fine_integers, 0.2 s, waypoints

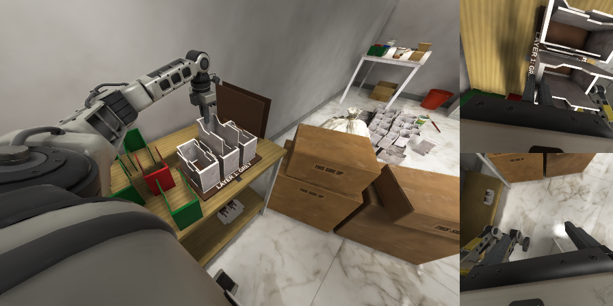R 267 -362 289, 37 14 -92, 36 -93 0, 110. L 481 473 192, 0 0 -100, -18 -98 0, 8. Base. Head 38 43. Camera 105 51 521, 58 45 -68, 62 -79 0
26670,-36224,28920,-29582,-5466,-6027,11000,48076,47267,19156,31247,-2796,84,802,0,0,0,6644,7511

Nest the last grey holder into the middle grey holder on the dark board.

26664,-36235,28914,-29583,-5464,-6027,11000,48014,47348,15256,31228,-2791,86,23,11,-3,1,6640,7511
